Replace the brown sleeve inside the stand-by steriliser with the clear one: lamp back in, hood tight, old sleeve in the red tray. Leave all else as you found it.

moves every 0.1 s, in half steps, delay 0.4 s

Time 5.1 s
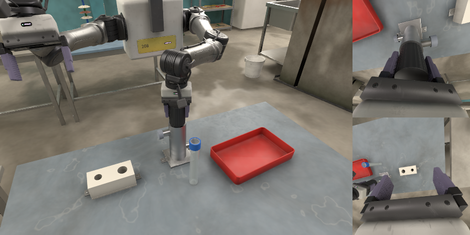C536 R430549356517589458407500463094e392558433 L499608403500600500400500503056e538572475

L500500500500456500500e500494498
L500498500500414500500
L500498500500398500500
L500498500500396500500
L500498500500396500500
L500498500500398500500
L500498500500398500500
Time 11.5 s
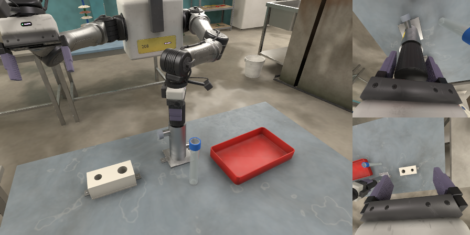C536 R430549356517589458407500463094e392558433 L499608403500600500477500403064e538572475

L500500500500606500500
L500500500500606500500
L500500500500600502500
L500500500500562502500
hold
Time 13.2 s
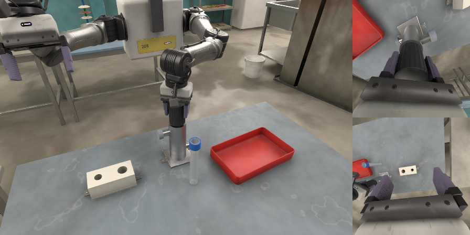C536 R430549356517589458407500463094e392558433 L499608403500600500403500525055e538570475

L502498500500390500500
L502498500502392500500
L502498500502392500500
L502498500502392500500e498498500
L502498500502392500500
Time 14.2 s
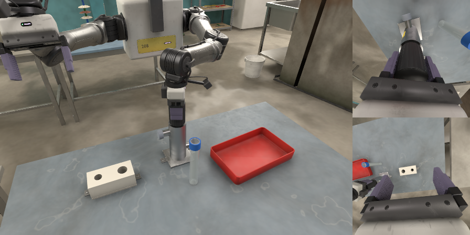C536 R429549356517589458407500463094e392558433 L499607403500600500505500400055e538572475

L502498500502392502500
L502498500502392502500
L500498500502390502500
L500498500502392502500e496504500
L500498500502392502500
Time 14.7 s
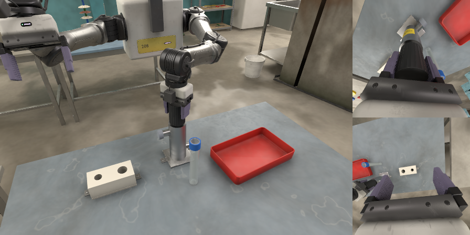C536 R429549356517589458407500463094e392558433 L499607403500600500588500453055e537574475

L500498500500392502500
L500498500500392502500
L500498500500392502500e498504498
L500498500500394502500
L500498500500392502500
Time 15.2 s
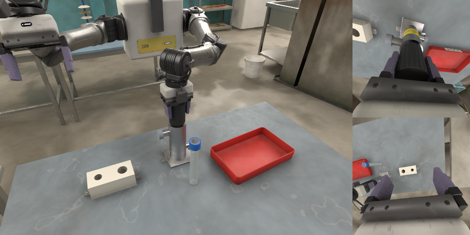C536 R430549356517589458407500463094e392558433 L499607403500600500586500552055e536575475

L500498500500392500500
L500496500500392500500
L500496500500392500500e496506500
L500496500500400500500
L500496500500438500500
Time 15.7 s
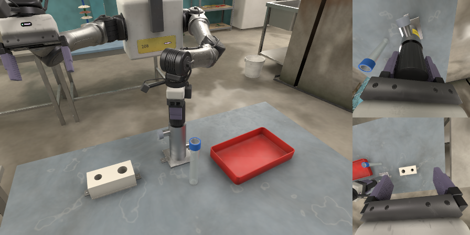C536 R430549356517589458407500463094e392558433 L499607403500600500500500600055e535578475

L500498500500478500500
hold
hold
L500498500500500500510
L500498500500500500509
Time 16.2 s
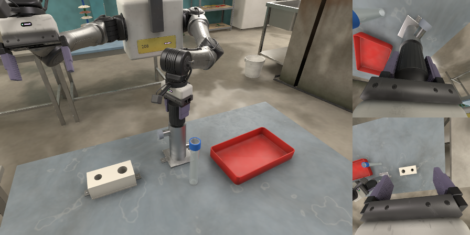C536 R430549356517589458407500463094e392558433 L499607403500600500429500571055e533580475

hold
hold
hold
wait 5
L502500500500524500500
L502500500500568500500
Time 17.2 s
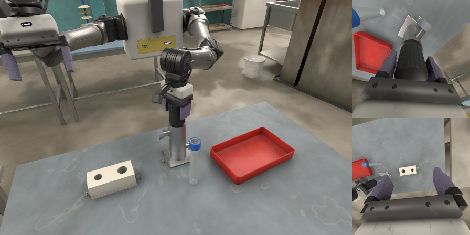C536 R430549356517589458407500463094e392558433 L499607403500600500429500570064e533580475

L500500500500598500500
L500500498500606500500e508482499
L500500498500608502500
L502500500500608502500
L500500500500608500500
L498498500500608500500
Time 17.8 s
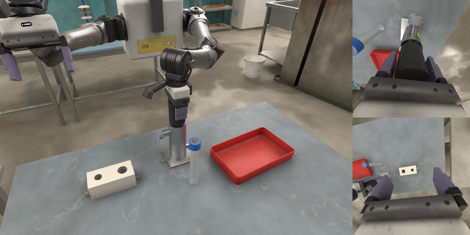C536 R430549356517589458407500463094e392558433 L499607403500600500476500597064e534579475

L498500500500608500500
L500500500500608502500
L502500500500608502500e506490499
L502500500498606500500
L500500500498608500500
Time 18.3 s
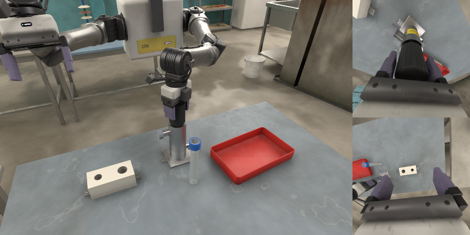C536 R430549356517589458407500463094e392558433 L499607403500600501571500571064e535576475

L498500500500608500500
L500500500500608500500e504488500
L500500500500608500500
L502500500500606500500
L500500500500608500500
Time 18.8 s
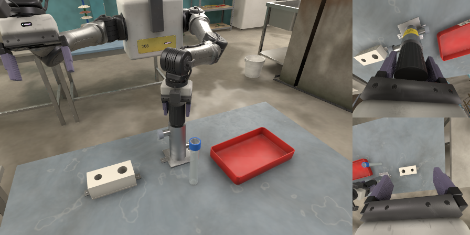C536 R430549356517589458407500463094e392558433 L499607403500600500597500476064e536574475

L500500500500608500500
L500500500500608500500
L500500500500608500500e504488500
L500500500500608500500
L500500500500608502500
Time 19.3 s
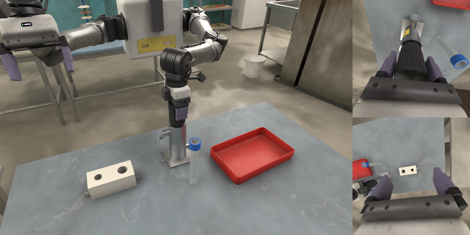C536 R430549356517589458407500463094e391558433 L499607403500600500530500404064e537572475

L500500500500608502500
L500500500498608500500
L500500500498608500500
L500500500500606500500
L500500500500606500500e502490500
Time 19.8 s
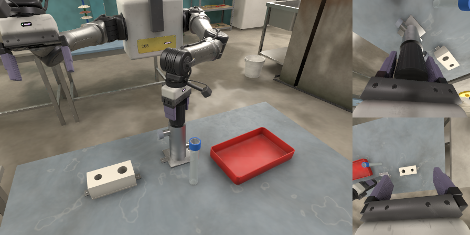C536 R430549356517589458407500463094e392558433 L499607403500600501433500425064e537570474

L500500500500584500500
L500500500500540500500
hold
hold
L500500500500500500460
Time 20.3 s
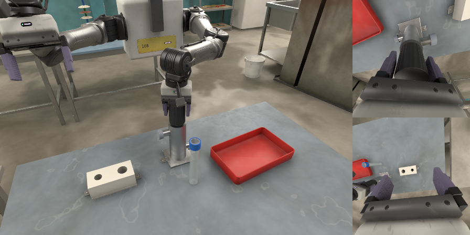C536 R430549356517589458407500463094e392558433 L499607403500600500401500516064e538569475

L500500500500500500460
L500500500500500500460
hold
L500500500500500500460
L500500500500500500490
L500500500500476500490
L500498500500432500490
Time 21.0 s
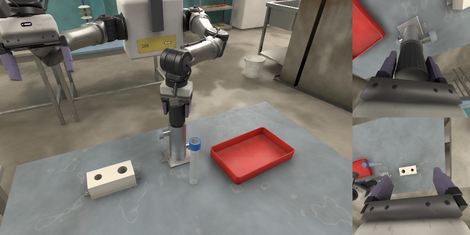C536 R430549356517589458407500463094e391558433 L499607403500600500403500525059e538569475

L500498500500402500500
L502498500500392500500
L502498500500392500500e500500498
L502498500500392500500
L502498500500392500500
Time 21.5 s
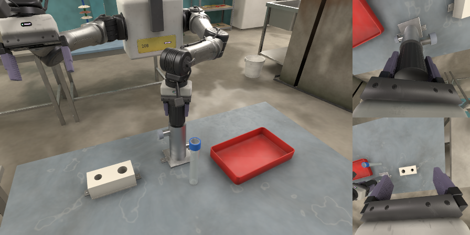C536 R430549356517589458407500463094e391558433 L499607403500600500400500502056e538570475

L502498500500392500500
L502498500502392500500e496500498
L502498500502392500500
L502498500502392500500
L502498500502392500500
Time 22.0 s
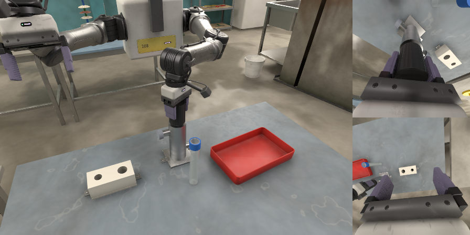C536 R429549356517589458407500463094e391558433 L499607403500600500446500416056e538571475

L502498500502392500500
L502498500502392500500e496500498
L502498500502392500500
L502498500502390500500
L500498500502390500500
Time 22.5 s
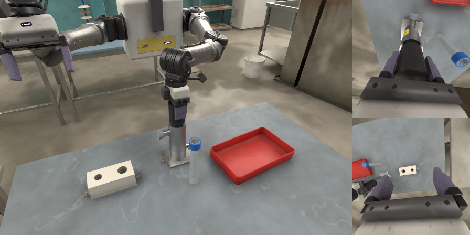C536 R429549356517589458407500463094e392558433 L499607403500600500544500410056e537573475

L500498500502392500500
L500498500502392502500e498504502
L500496500502392502500
L500496500502392502500
L500496500502392502500
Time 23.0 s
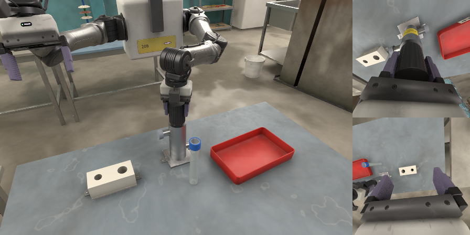C536 R429549356517589458407500463094e392558433 L499607403500600500600500493056e536574475

L500496500500392502500e498504498
L500496500500392502500
L500496500500392502500
L500496500500392502500
L500496500500394502500
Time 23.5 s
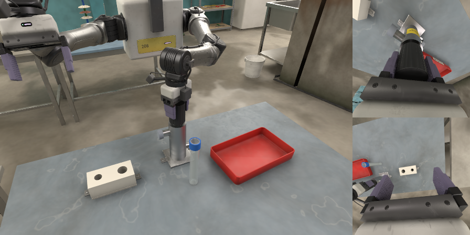C536 R430549356517589458407500463094e392558433 L499607403500600500558500582056e535576475

L500496500500392500500e496502498
L500496500500416500500
L500496500500460500500
hold
hold
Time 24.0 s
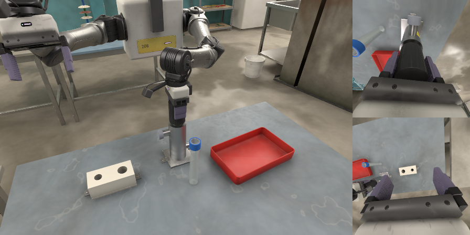C536 R430549356517589458407500463094e392558433 L499606403500600500460500592056e534579475

L500496500500500500510
L500496500500500500508
hold
hold
L502502500500508500500
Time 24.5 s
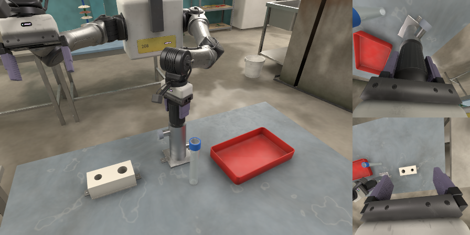C536 R430549356517589458407500463094e392558433 L499606403500600500429500570056e533579475

L500502500500546500500
L500502500500586502500
L500500500500604502500
L502500500500608500500
L500500500500610500500
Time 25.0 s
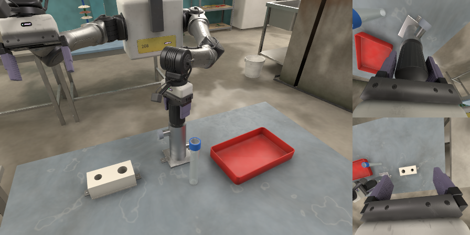C536 R430549356517589458407500463094e392558433 L499606403500600500434500575064e533579475

L500500500500608500500e508488501
L500500500500608500500
L502500500500608500500
L500500500500606502500
L498500500500608502500
